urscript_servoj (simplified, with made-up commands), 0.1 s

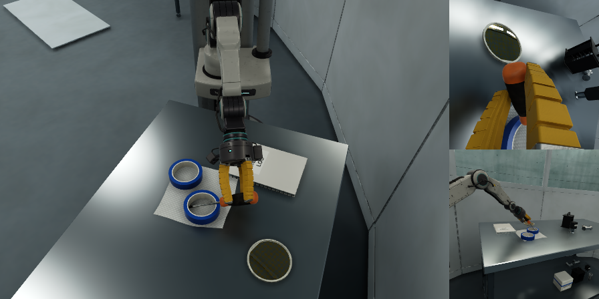R joints -6 50 79 -9 -64, 775 77 849, 86 9 -50, 50 -38 78, 38. Torso joints 326. Camera 1259 60 1560, -68 -3 -73, -3 100 -1
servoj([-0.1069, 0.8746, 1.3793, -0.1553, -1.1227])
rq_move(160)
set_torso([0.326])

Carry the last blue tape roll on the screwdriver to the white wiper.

servoj([-0.1276, 0.8801, 1.3787, -0.1554, -1.1151])
rq_move(183)
